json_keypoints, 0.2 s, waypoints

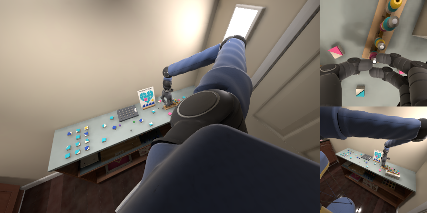R 442 -762 58, 0 0 -100, -95 30 0, 0, tips 0 -13 158, 15 14 161, -15 2 155. Base. Head -58 48. Camera 94 -79 879, 35 -57 -75, -85 -52 0
{"arm": {"points": [442.4, -761.6, 178.3, 451.6, -765.0, 58.3, 432.5, -759.0, 58.3], "thumb": [0.0, -13.4, 158.2], "index": [15.2, 13.7, 161.1], "middle": [-15.2, 1.7, 155.5]}, "base": [0.0, 0.0, 0.000], "head": [-1.021, 0.837]}

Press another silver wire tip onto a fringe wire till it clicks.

{"arm": {"points": [441.5, -761.8, 178.5, 452.2, -765.6, 58.4, 430.0, -758.6, 58.5], "thumb": [0.0, -16.4, 158.2], "index": [15.2, 16.7, 161.0], "middle": [-15.2, 4.7, 155.5]}}
